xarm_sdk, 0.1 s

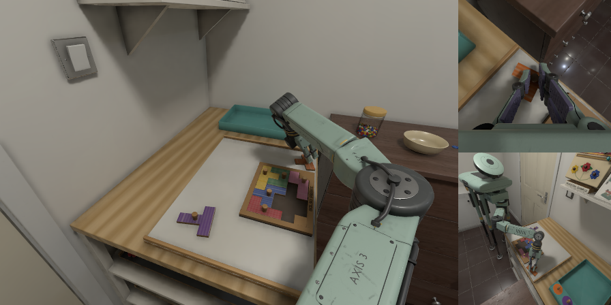R 899 -247 849, 24 -51 -82, -91 -42 0, 15. Base. Camera 245 6 1282, 83 5 -55, 6 -100 0
arm.set_servo_cartesian([899.4, -247.2, 849.0, -179.9, -34.6, -65.0])
arm.set_gripper_position(104)
base.move(0.0, 0.0, 0.0)

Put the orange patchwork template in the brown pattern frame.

arm.set_servo_cartesian([898.4, -247.3, 855.0, -179.9, -34.6, -65.0])
arm.set_gripper_position(2)
base.move(-0.1, 0.0, 0.0)
